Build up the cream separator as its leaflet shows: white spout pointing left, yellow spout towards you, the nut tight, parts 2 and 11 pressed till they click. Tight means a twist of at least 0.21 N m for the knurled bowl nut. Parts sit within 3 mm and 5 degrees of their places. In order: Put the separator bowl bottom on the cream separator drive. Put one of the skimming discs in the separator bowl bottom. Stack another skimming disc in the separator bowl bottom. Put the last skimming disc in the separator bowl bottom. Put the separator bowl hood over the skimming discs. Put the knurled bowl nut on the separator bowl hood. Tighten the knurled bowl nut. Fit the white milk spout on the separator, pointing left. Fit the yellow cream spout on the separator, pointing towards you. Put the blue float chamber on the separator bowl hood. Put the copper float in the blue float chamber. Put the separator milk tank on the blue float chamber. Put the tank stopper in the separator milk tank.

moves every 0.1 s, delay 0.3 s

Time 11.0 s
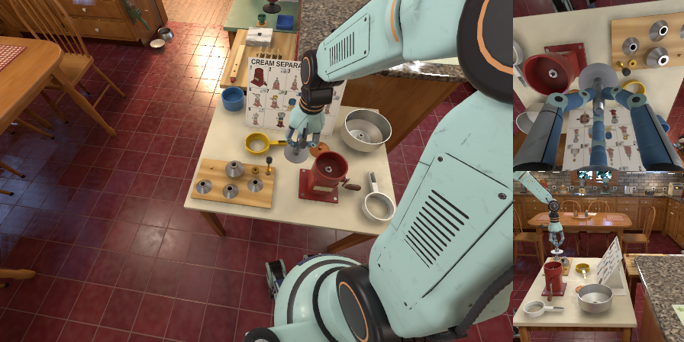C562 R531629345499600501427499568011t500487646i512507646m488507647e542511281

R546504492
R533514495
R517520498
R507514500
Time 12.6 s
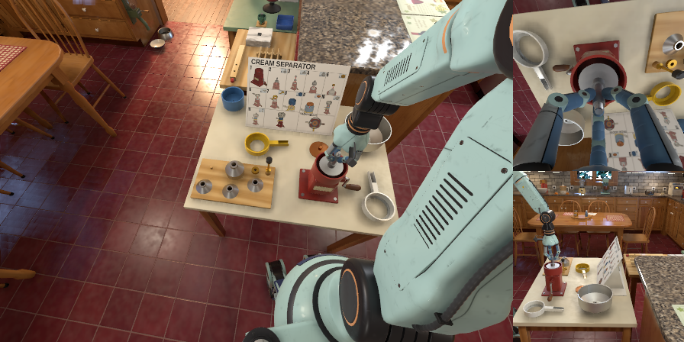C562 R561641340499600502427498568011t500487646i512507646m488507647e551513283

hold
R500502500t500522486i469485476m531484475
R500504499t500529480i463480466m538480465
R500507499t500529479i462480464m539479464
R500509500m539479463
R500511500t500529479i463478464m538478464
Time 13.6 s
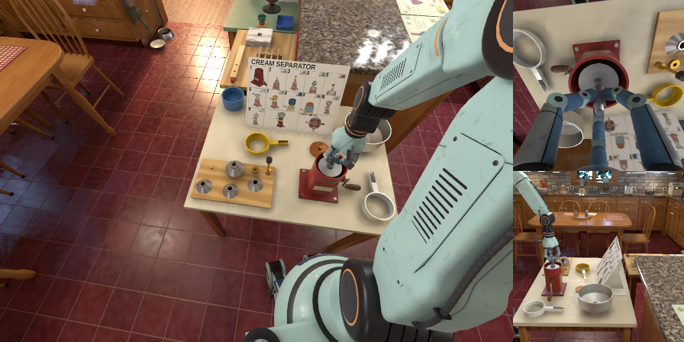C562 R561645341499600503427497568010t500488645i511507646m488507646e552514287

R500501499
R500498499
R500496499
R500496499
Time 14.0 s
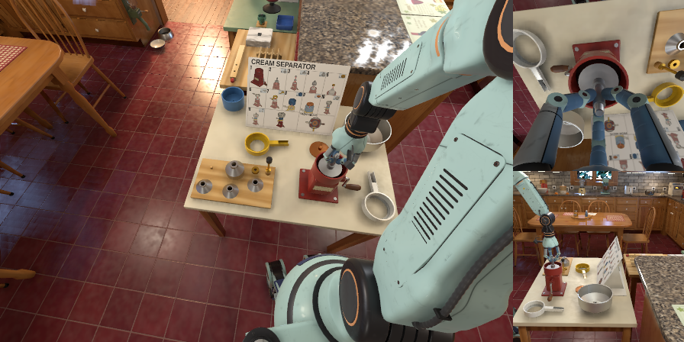C562 R561644340499600503427497568010t500488645i512507646m488507646e552514286

hold
R500496499
hold
R500497499t500523485i470482475m531482475
R500498499t500508496i488493494m512493494
Rt500499500i501500500m499500500
R500494499t500497500i502501500m498501500
R500488499500499500500t500496499i504502499m497502499
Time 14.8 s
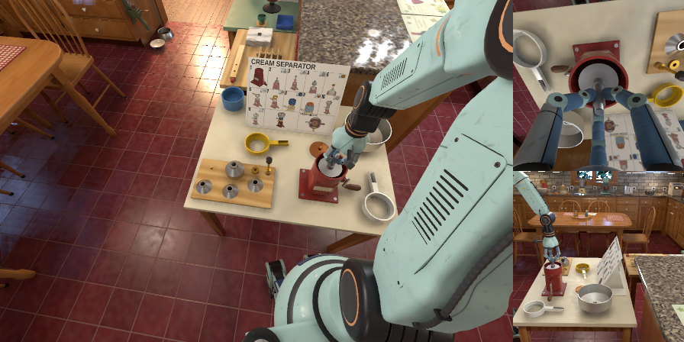C562 R560644340499600502427498568011t500488645i512507646m488507646e551514285

R499480500500497500500t500482500i515509499m486509499
R497474500500494500500t500483501i516510500m483510499
R490469501500491500500i512507501m488507500
R480469500499489500500t500496501i505503501m496502500
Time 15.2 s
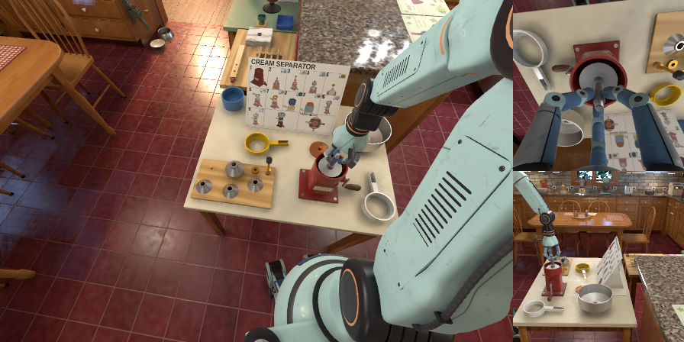C562 R560641340499600502426498568017t500484645i514508646m484509647e551512283

R466484500499487499500
R456503501500486499500
R454518501500486500500
R456527501499487501500
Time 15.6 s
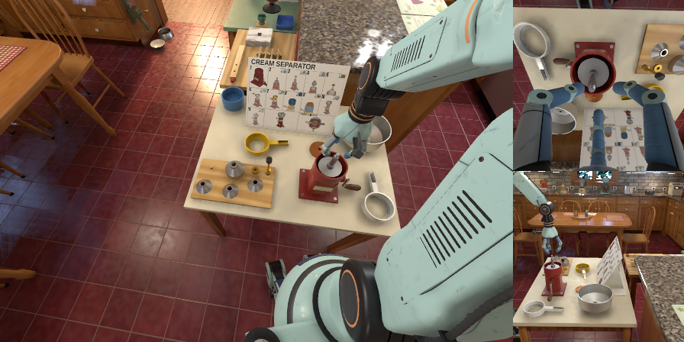C562 R556629340499600502419498558051t500468646i529517647m470517646e549509274

R458532500499487501500
R460532500500487501500
R459532500500487501500
R459532500500486501500
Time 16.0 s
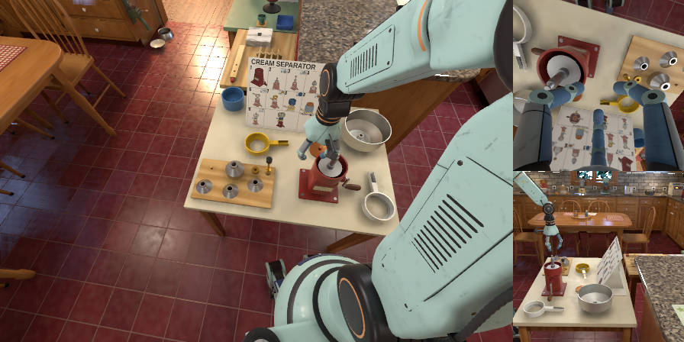C562 R537634340500600501408500540050t500467647i529517647m471517646e544510279

R459533500500486500500
R461534500500487500500
R462536500500487501500
R465537500500487501500
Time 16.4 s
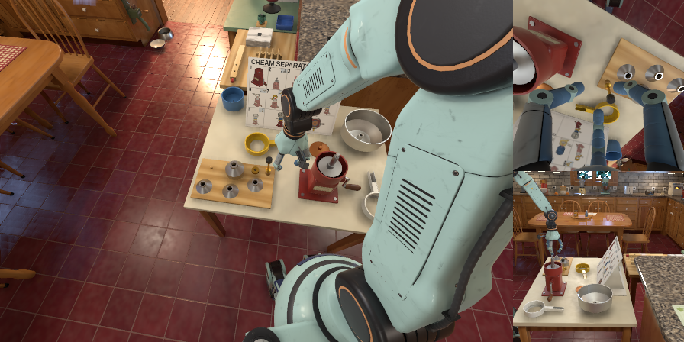C562 R518648340500600500402500520050t500467647i529517647m471517646e536517290

R470539500500487501500
R476538500500488501500
R485533500500491501500
R493527500500493501500
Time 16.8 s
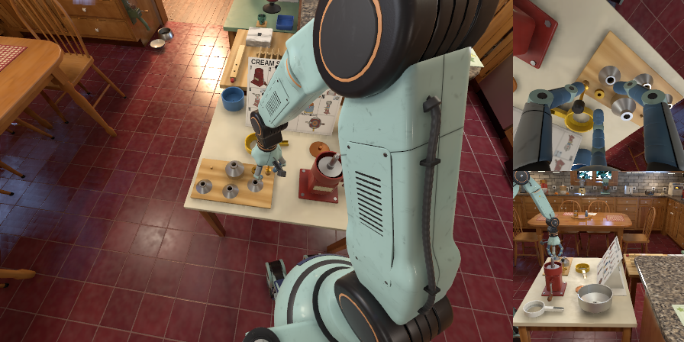C562 R502664339500600500400500500050t500467647i529517647m471517646e524527301

R497516500
R499505500501499500500
hold
hold
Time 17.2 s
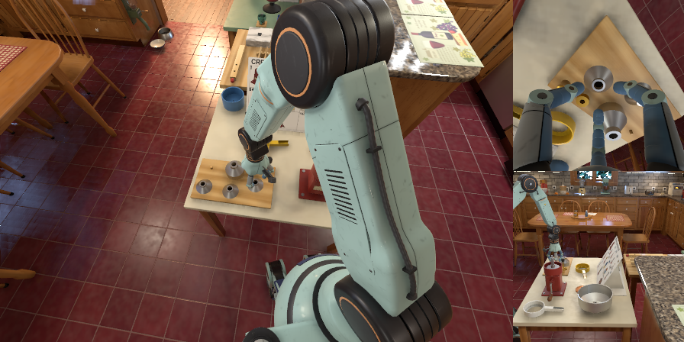C562 R494679339500600499401500485050t500467647i529517647m471517646e516538309

R501509500500500501500t500505500i495497500m504498500
R502517500
R501518500t500505500i495497500
R500514500t500505500i495497500m504498500
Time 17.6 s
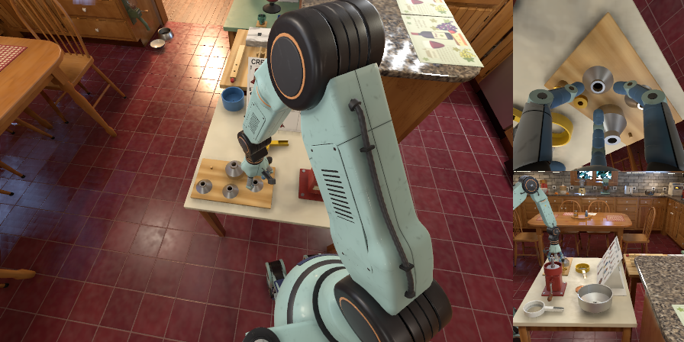C562 R494680340500600500401500484050t500467647i529517647m471517646e515539309

R500510499t500505500i495497500m504498500
R501507499t500505500i495497500
Rt500505500i495497499m504498500
Rt500505500i495497499m504498500
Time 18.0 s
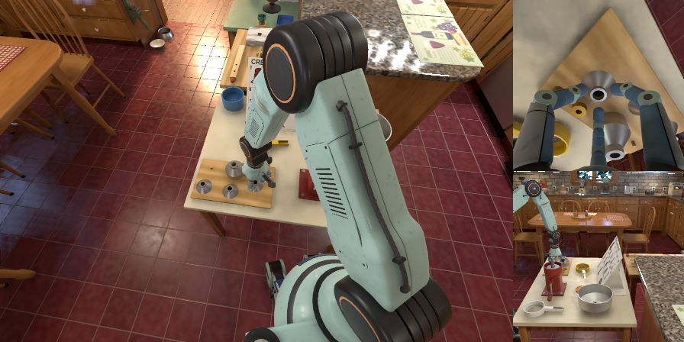C562 R494687339499600500401499484039t500474647i523514647m475514646e514544313

Rt500505500i495497500m504498500
Rt500505500m504498500
Rt500500499i501500500m501499500
Rt500505498i494496497m505497498
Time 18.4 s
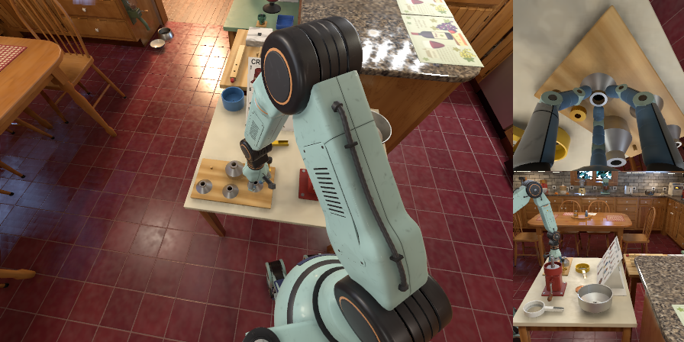C562 R495689339499600500401499484027t500480647i517510646m480512646e514546314

Rt500509495i488493493m511493494
Rt500509496m510494495
Ri489494494
hold
hold
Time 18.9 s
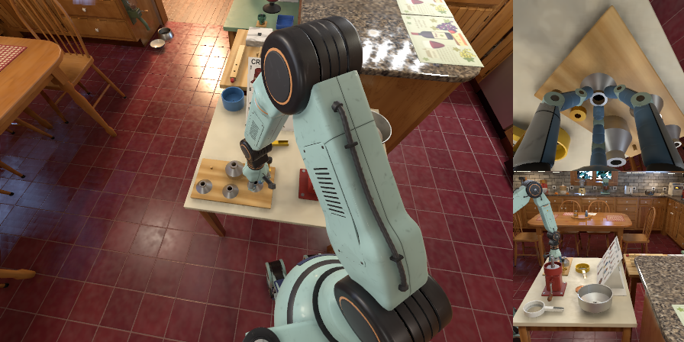C562 R495689339499600500401499484022t500482646i516509646m482511646e514545314

hold
R500501501
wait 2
R500491500t500510496i487493493m513494494
R500480500t500508496i489493494m511495495
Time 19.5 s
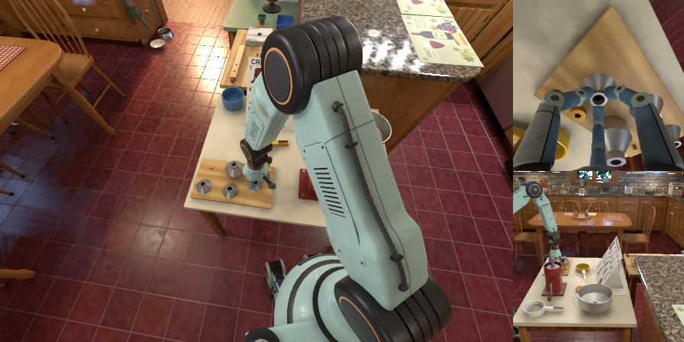C562 R495689339499600500401499484022t500482646i516509646m482510646e514546314

R500469500t500507497i490494495
R500460500t500508497i489493495
R502454500t500509496i488492493m513494494
R506449500t500510495i486491492m514493493
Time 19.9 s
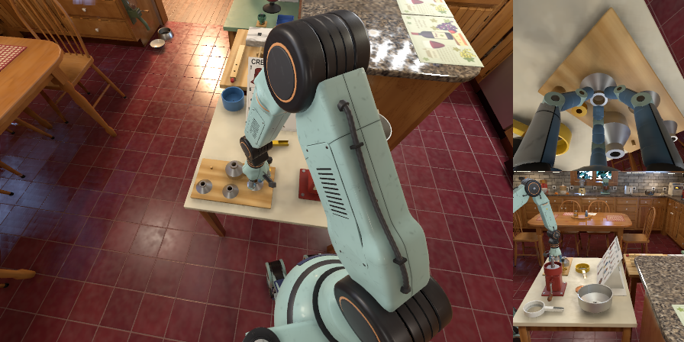C562 R495685339499600500401499484021t500483646i515509646m482510646e515542312

R512448500t500511495i485491492m515493493
R518451501
R526455501
R533457501
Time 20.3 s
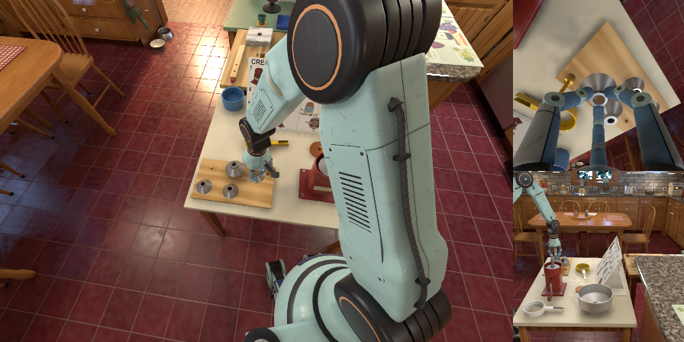C562 R496664339499600500401499484021t500483646i515509646m482511646e521528301

R539463500
R544468500
R546474500
R549476500
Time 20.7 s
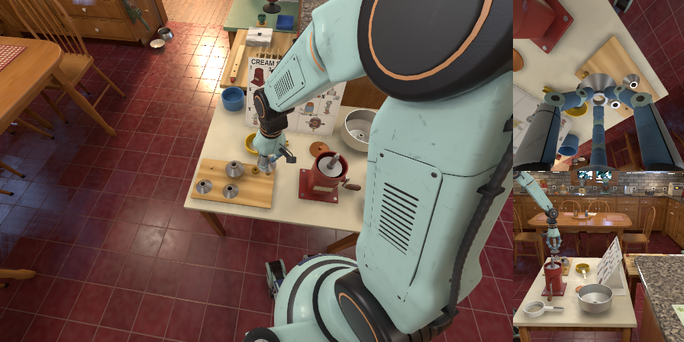C562 R507644340499600500401499484021t500484646i515509646m482511646e533516288

R550477500
R550477501
R550481501
R551488501t500509496m516493492
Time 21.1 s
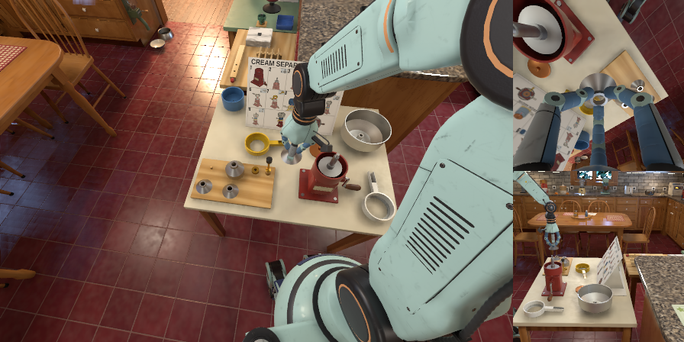C562 R527632340498600500401498484021t500484646i515509646m482511646e542510278

R547503500
R541517500
R526526501
R512527501
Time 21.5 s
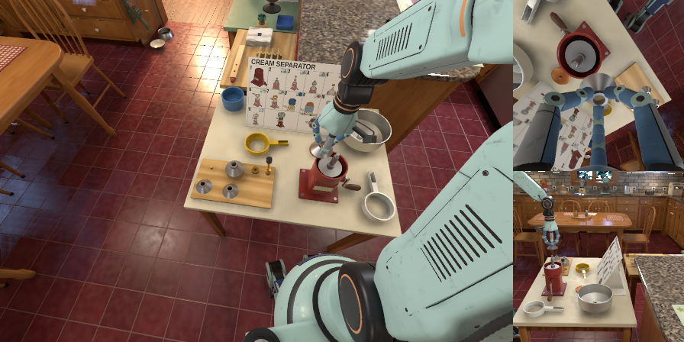C562 R549623340498600500401498484021t500484646i515509646m482511646e547508272

R503516500
hold
R500501499
hold
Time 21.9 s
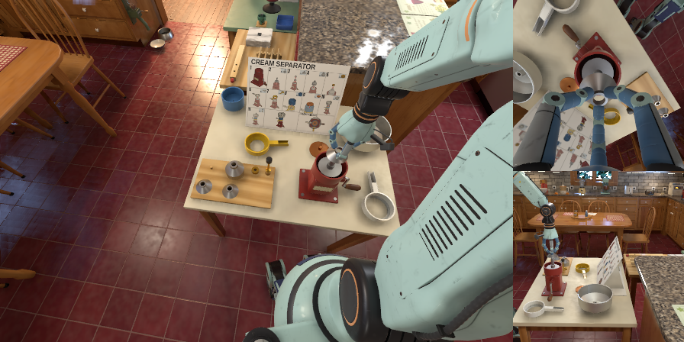C562 R560633340498600500401498484021t500483646i515509646m482511646e550510279

hold
R501504500500500502500
R501509499501500504500
R501515500
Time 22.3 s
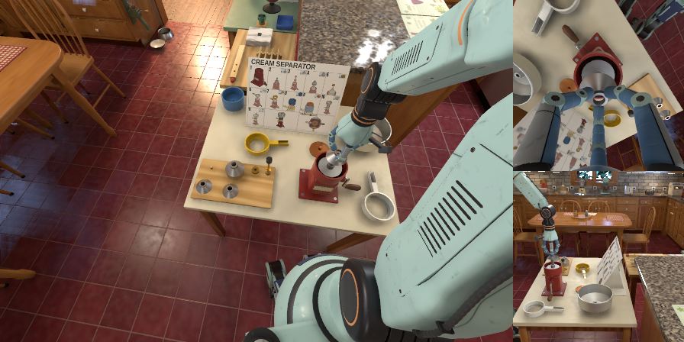C562 R561634340499600500401499484021t500483646i515509646m482511646e550511279

R501519500
R500522500
R500523500
R500519499
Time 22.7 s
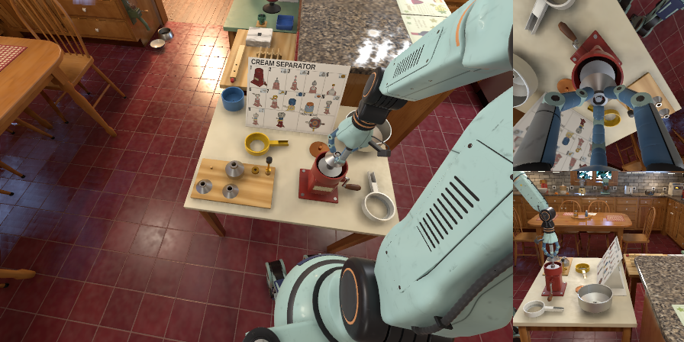C562 R561638340495600501401496484021t500483646i515509646m482511646e552512282

R500514499
R500509500
R500505500i484492491m517494492
R500502500
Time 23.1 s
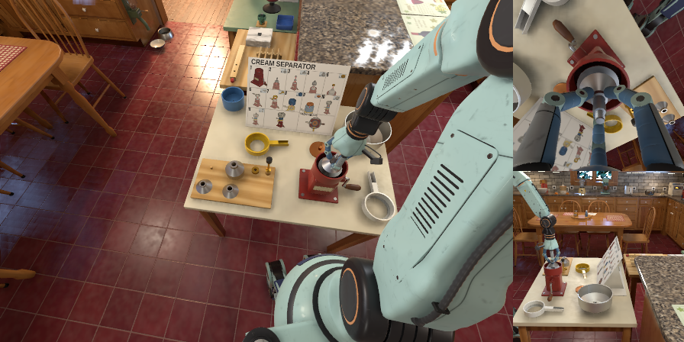C562 R561648340495600501401496484021t500483646i515509646m482511646e553515289

hold
hold
Rt500505498i492496496m509497496
R500501500t500499500i499500500m500499500
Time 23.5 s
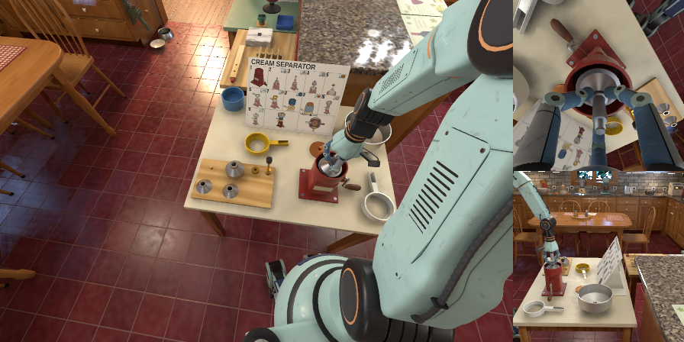C562 R561650340495600501401496484021t500483646i515509646m482511646e553516291

R500497500t500498500i502501500m498501500
R500491500t500496500i504502500m497502500
R500482500500499500500t500489500i510505500m491505500
R499473500500497500500t500486500i512506500m490506500
R496463500500496500500i509505500m494503500
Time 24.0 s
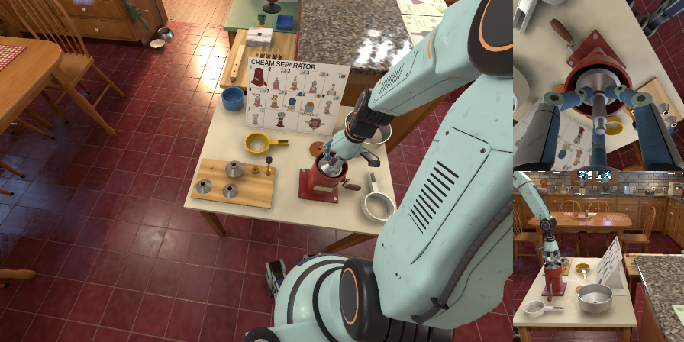C562 R561649340495600501401496484024t500481646i516510646m480511646e553516290

R491457500500496500500t500495500
R478462498500496499500
R465473498500495499500
R456493498499495500500
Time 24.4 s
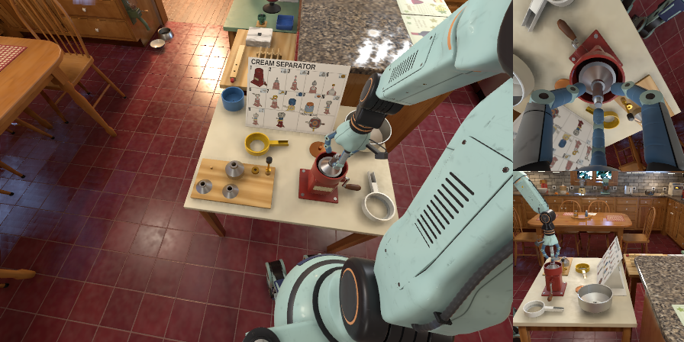C562 R560638340495600501402496480048t500468646i527515646m472516646e551512282

R451511497499495500500
R451523497500495500500
R454527497500495501500
R455528496500495501500
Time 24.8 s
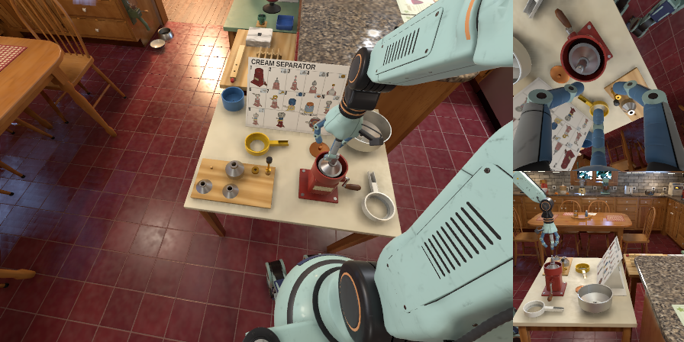C562 R547626339497600501404497474050t500467646i529517646m472516646e547508272

R454529496500495500500
R454530496500495500500
R455529497500495501500
R454529497500495501500
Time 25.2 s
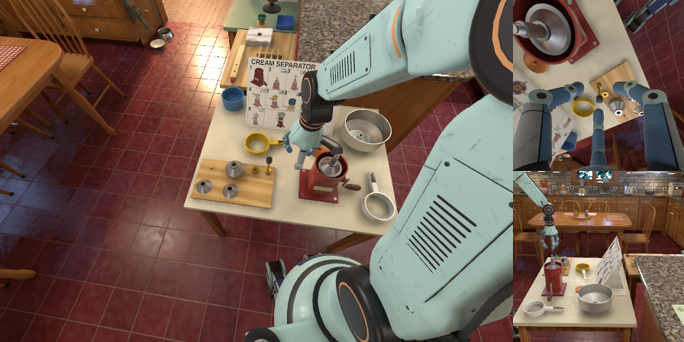C562 R526637337498600500406498466050t500467646i529517646m472516646e541511280

R454529497501495500500
R454530496501495500500
R454530496500495501500
R455531497500495501500
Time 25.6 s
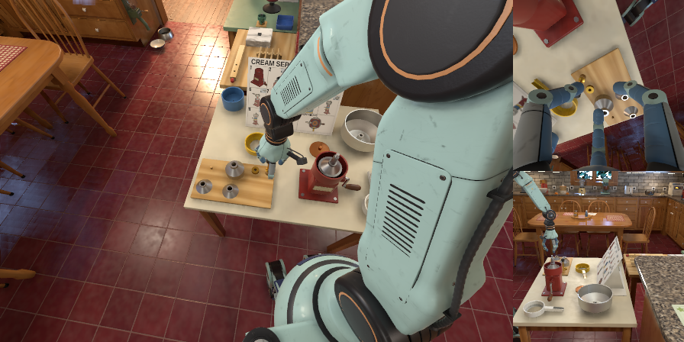C562 R506650335499600500409499459050t500467646i529517646m472516646e531518290

R457532497500495500500
R461532497500495500500
R465532497500495501500
R475530498500497501500
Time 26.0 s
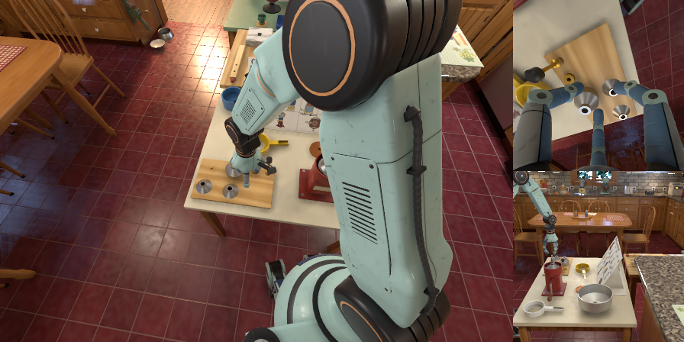C562 R486663334499600500412500452050t500467646i529517646m472516646e516527297

R485527498500498501500
R494515499
R498505500501499500500
hold
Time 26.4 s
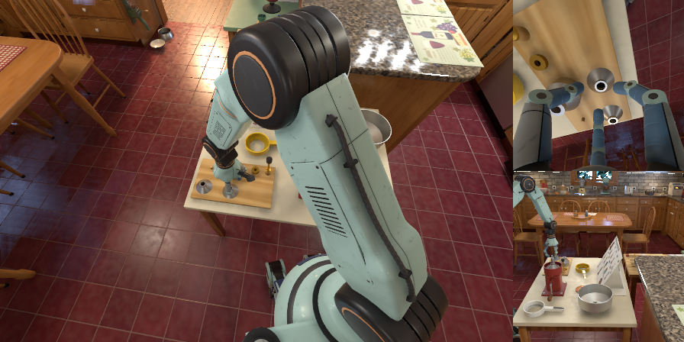C562 R471676332500600500416500446050t500467646i529517646m472516646e504540303

hold
R501508500499500501500t500504500i496498500m504498500
R501516500
R501517500t500504500
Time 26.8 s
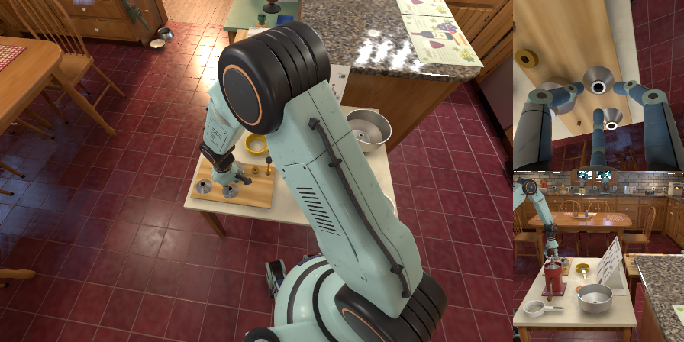C562 R469680332500600501416500445050t500467646i529517646m472516646e501543304

R500514500t500504500i496498500m504498500
R500510500t500504500i497498500m504498500
R500506500t500504500i497498500m504498500
R500503500t500504500i497498500m504498500
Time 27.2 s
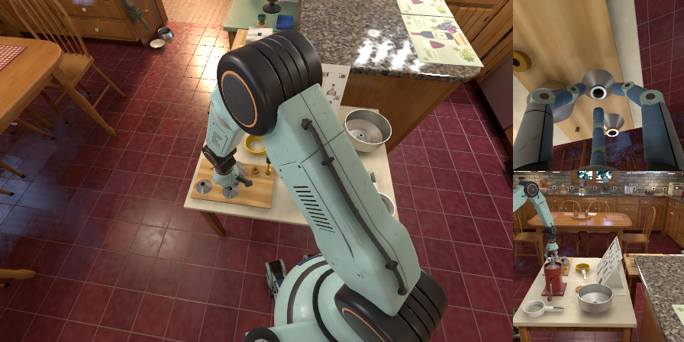C562 R469686332499600500416499445042t500471646i525515646m475514646e500546306

Rt500504500i497498500m504498500
Rt500504500i496498500m504498500
Rt500504500i496498500m504498500
Rt500504500i496498500m504497500
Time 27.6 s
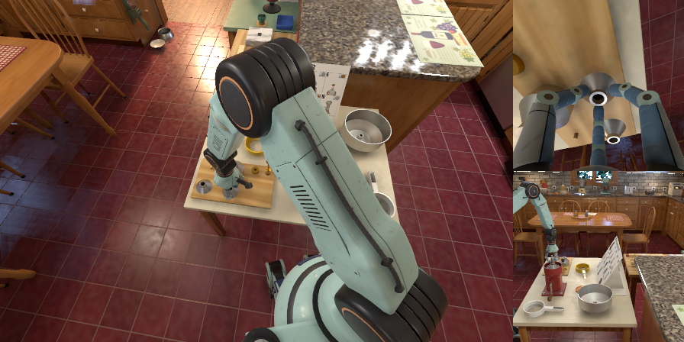C562 R469689332499600500416499445033t500476646i522513646m479512646e499549307

Rt500499500i496498500m499500500
Rt500499500i496498500m499500500
Rt500503499i498498499m504497498
Rt500508497i493496496m510494496
